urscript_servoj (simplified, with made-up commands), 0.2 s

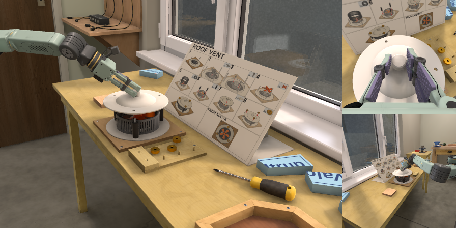R joints -80 101 78 132 105 46 -41, 741 -11 157, 72 -34 -61, -43 -90 0, 31. Torso joints 580. Base. Camera 265 -1075 568, 47 79 -40, 86 -50 1
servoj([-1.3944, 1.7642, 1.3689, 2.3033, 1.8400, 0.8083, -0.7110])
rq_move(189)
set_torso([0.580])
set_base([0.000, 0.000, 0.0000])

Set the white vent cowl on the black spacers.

servoj([-1.3756, 1.7480, 1.3910, 2.3152, 1.8885, 0.8047, -0.7419])
rq_move(222)
